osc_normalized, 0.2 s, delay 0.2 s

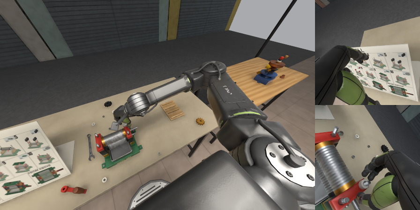R 433 -27 963, 1 2 -100, 86 51 2, 32, tips 15 22 125, 23 69 126, 6 69 125, -10 41 66, -22 39 60. L 413 337 1152, 0 0 -100, -83 -56 -1, 96, tips 15 10 123, 24 -103 125, 6 -104 125, -10 -40 66, -21 -40 59. Base. Head -28 47. Camera 93 -36 1422, 60 -32 -73, -47 -88 0

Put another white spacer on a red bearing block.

[-0.195, 0.218, 0.114, -0.001, 0.002, 0.362, 0.29, 0.000, 0.000, 0.000, 0.000, 0.000, 0.000, 0.000, 0.000, 0.000, 0.000, 0.000, 0.000, 0.000, 0.000, 0.000, 0.000, 0.000, 0.000, 0.000, 0.000, 0.000, -1.00, 0.000, 0.000, 0.000, 0.000, 0.000, 0.000, 0.000, 0.000, 0.000, 0.000, 0.000, 0.000, 0.000, 0.000, 0.000, 0.000, 0.000, 0.000, 0.000, 0.000]
